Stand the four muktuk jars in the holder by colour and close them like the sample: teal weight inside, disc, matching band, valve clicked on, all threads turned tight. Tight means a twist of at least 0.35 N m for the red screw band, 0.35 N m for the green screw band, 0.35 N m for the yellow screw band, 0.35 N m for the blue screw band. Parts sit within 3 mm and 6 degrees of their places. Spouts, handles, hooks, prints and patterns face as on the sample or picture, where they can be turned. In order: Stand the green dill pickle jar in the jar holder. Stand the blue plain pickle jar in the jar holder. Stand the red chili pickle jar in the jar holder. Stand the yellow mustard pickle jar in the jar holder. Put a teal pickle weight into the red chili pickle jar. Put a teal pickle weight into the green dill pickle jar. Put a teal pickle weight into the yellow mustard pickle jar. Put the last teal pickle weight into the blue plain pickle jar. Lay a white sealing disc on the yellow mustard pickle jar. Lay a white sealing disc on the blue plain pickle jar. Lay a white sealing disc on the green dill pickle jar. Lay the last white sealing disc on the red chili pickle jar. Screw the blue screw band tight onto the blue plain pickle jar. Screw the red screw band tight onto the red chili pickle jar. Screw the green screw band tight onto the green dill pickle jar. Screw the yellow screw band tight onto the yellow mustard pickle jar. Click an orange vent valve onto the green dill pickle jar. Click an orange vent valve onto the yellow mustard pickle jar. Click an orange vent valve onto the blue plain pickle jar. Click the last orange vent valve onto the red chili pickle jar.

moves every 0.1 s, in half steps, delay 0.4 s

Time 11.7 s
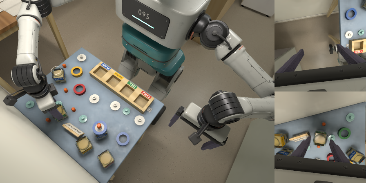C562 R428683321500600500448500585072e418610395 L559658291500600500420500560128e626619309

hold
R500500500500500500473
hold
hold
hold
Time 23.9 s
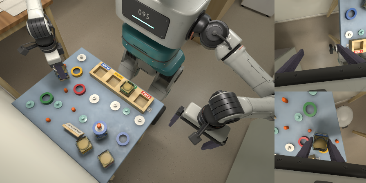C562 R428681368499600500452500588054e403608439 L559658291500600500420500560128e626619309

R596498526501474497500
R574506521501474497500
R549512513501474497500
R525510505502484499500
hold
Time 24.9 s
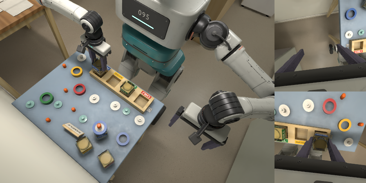C562 R468681379500600500420500560054e406608421 L559658291500600500420500560128e626620309

R501510502
R500510500
R500508500
R502508499
R500510500
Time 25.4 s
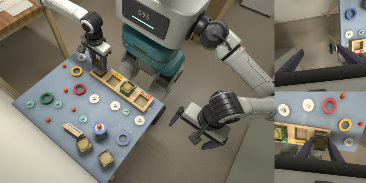C562 R468682380500600500420500560054e406609421 L559658291500600500420500560128e626620309

R500510500
R500510500
R500510500
R500510500
R500510500
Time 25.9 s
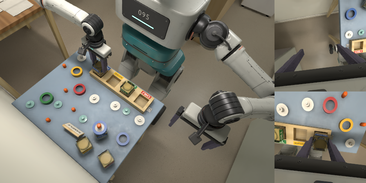C562 R468685379500600500420500560054e406611421 L559658291500600500420500560128e626620309

R500510500
R500508500
hold
R500500500
hold
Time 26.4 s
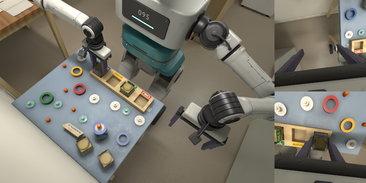C562 R468688380500600500420500560054e406612421 L559658291500600500420500560128e626620309

hold
R500500500500500500512
hold
hold
hold
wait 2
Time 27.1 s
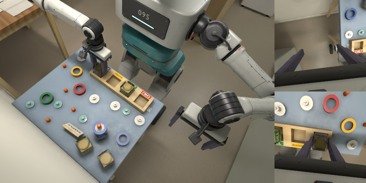C562 R468689379500600500420500560058e406613421 L559658291500600500420500560128e626620309

R500474500 L480504494500486500460e481502486
R500444500 L455508489500470500460e462508472
R496420501 L434512484500464500460e440508460
R489406502 L423516481500462500500e432504459
R466410506 L415516480500462500500e429498461
R438426507 L412518479499464503465e429484465
R416454510 L412518479498464501500e432480470
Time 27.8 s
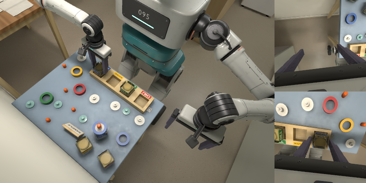C562 R468683379500600500420500560066e406610421 L554659290500600500414500551128e622621306

R402478512 L413516481498464501500e430480474
R396492513 L412516479499464503500e428478478
R395496514 L414518478499464503500e424488483
R395496514 L414516478498464501500
R395496514 L412518479498464501500
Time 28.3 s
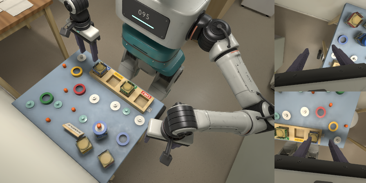C562 R456662381500600500420500560066e404600436 L531664284501600501402501517080e602619295

R396498513 L412518479499464503500
R395496512 L413518481499464503500
R398496512 L417520480498464501500
R402496512 L423522481498464501500
R420496510 L441522486499462503500
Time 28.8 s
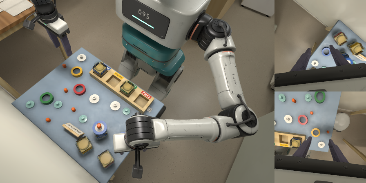C562 R427661385501600500420501560066e405604456 L507668278501600500402501482072e579616291

R444498506 L463522491499466503500
R473498503 L484514494498480501500
R493498500
L500500500
hold
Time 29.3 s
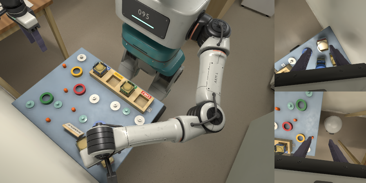C562 R400660388501600500420501560066e406606462 L486674273500600500414501449072e557617293

hold
hold
L500518500
L501540502
L503556501
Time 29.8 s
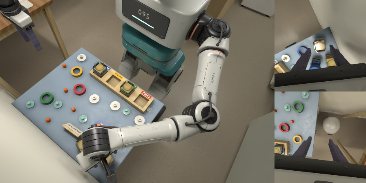C562 R396659389500600500420500560066e406606462 L484676273500600500419500442072e555618294

L502560499
L500550500
L498536501
L500518500
hold
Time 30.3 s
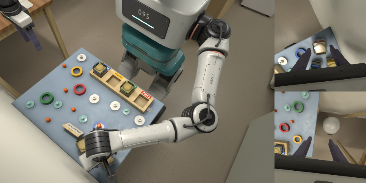C562 R397659389500600500420500560066e406606462 L484685273500600500419500442072e556621294

L500500500
L500500500501498502473
hold
L500500500500500500500
hold
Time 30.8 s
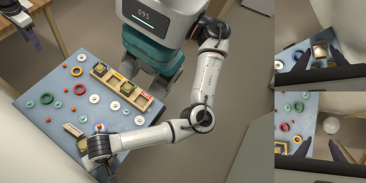C562 R397659389500600500420500560066e406606462 L484691273500600500419500442072e556625295

hold
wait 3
L501476502
L501448502
L503422508500498500500
L512414521
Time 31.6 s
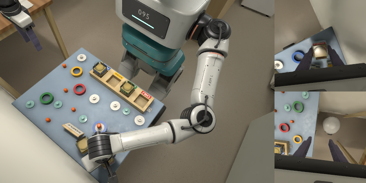C562 R397659389500600500420500560066e406606462 L484692273499600500419500441054e556625295

L524428544500494500500
L536450565500490500500
L544474578502490499500
L546492585502492499500e548496493
L547502589502492499500e546490494
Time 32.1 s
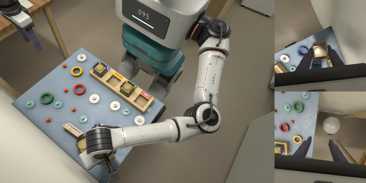C562 R396659389500600500420500560066e406606462 L485677275500600500419500441054e558619293

L548502588502490499500
L547502586503490498500
L547502586503490498500
L547502589503490501500
L547502589503490501500
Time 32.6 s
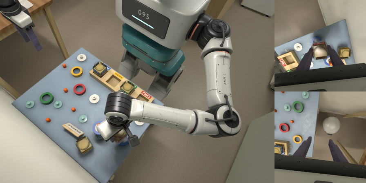C562 R396659389500600500420500560066e406606462 L497670296499600499425499434054e571617291

L546504587502490499500
L546508587502490499500
L544520581502492499500
L537532571502492499500
L524540547502490499500
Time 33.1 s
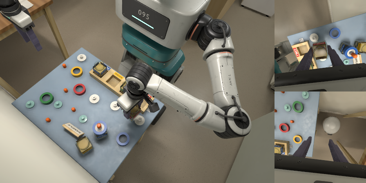C562 R397659389500600500420500560066e406606462 L510671320499600499431499427054e578619291

L513538523502490499500
L504522509
hold
hold
hold
